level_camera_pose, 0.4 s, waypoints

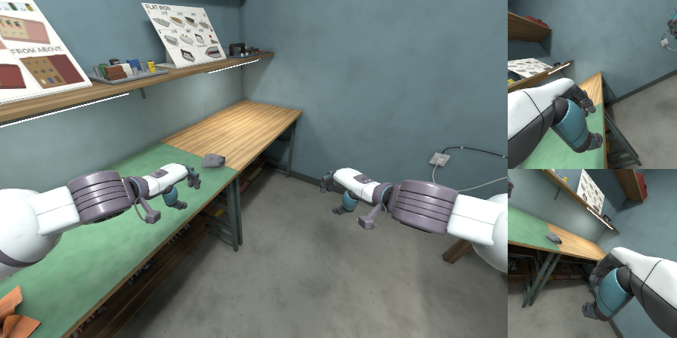R 242 433 419, -10 93 36, -25 -37 89, 50, tips 21 23 153, 30 93 155, 6 93 155. L -206 426 431, 13 93 35, -33 38 -86, 50, tips 21 -23 153, 30 -93 155, 5 -94 154. Base. Head 0 37. Camera 1403, 0 60 80, 100 0 0
R560608355490593536475463589050t500500500i500500500m500500500 L448606358513593535467538414050t500500500i500500500m500500500 B500500500 E500500

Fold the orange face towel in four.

L448606358513593536467538414050 B506520644
